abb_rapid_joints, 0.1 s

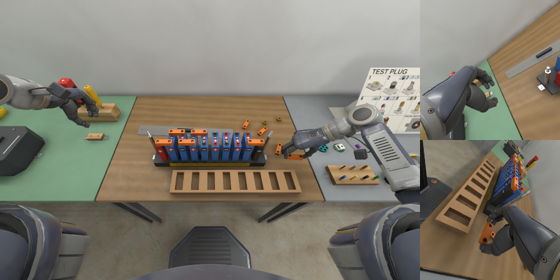R joints 77 64 -81 82 99 -89 -83, 417 -338 85, 1 -1 -100, 9 100 0, 55, tips 15 10 124, 24 81 125, 7 81 125, -10 41 58, -21 40 53. L joints 90 95 -77 107 86 -66 20, 450 381 263, 0 0 -100, -100 0 0, 29, tips 14 -25 124, 24 -69 125, 6 -69 125, -10 -40 66, -21 -39 60. Torso joints 577. Base. Head 0 54. Camera 105 0 628, 58 0 -81, 0 -100 0
T_ROB_R: MoveAbsJ [77.1,63.6,-80.7,81.5,98.9,-89.3,-82.5], vmax, fine, tool0;
T_ROB_R: g_MoveTo 55.3;
T_ROB_R: Set_thumb [15.2,10.4,124.2];
T_ROB_R: Set_index [23.8,80.8,125.2];
T_ROB_R: Set_middle [6.8,80.5,125.2];
T_ROB_R: Set_ring [-9.6,40.5,58.0];
T_ROB_R: Set_little [-21.4,40.1,52.7];
T_ROB_L: MoveAbsJ [90.0,94.9,-77.3,107.2,86.4,-65.6,20.2], vmax, fine, tool0;
T_ROB_L: g_MoveTo 29.0;
T_ROB_L: Set_thumb [14.4,-25.0,124.3];
T_ROB_L: Set_index [23.8,-68.9,125.5];
T_ROB_L: Set_middle [6.0,-69.1,125.0];
T_ROB_L: Set_ring [-10.1,-40.2,65.9];
T_ROB_L: Set_little [-21.0,-38.6,59.8];
Set_torso [576.7];
Set_base [0.0,0.0,0.0];
Set_head [-0.1,54.4];

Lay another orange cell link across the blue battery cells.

T_ROB_R: MoveAbsJ [76.0,69.0,-76.3,84.1,103.7,-93.4,-77.7], vmax, fine, tool0;
T_ROB_R: g_MoveTo 40.5;
T_ROB_R: Set_thumb [15.9,24.1,122.7];
T_ROB_R: Set_index [23.4,74.0,124.6];
T_ROB_R: Set_middle [6.5,72.8,123.9];
T_ROB_R: Set_ring [-9.7,41.1,57.5];
T_ROB_R: Set_little [-21.2,40.6,52.1];
T_ROB_L: MoveAbsJ [89.9,95.1,-77.1,107.1,86.7,-65.8,20.1], vmax, fine, tool0;
T_ROB_L: g_MoveTo 29.3;
T_ROB_L: Set_thumb [14.5,-24.4,124.3];
T_ROB_L: Set_index [23.7,-69.2,125.5];
T_ROB_L: Set_middle [6.0,-69.1,124.9];
T_ROB_L: Set_ring [-10.1,-40.3,65.7];
T_ROB_L: Set_little [-20.6,-38.6,59.8];
Set_torso [575.0];
